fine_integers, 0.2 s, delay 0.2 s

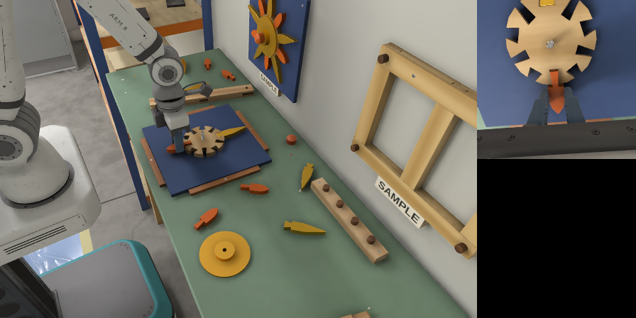R 396 -76 36, -1 0 -100, -9 -100 0, 21. Camera 192 -730 639, 36 61 -70, 86 -51 0
39645,-7625,3576,31356,-1363,-88,2084

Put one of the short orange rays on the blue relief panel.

39634,-7590,2934,31355,-1366,-94,0
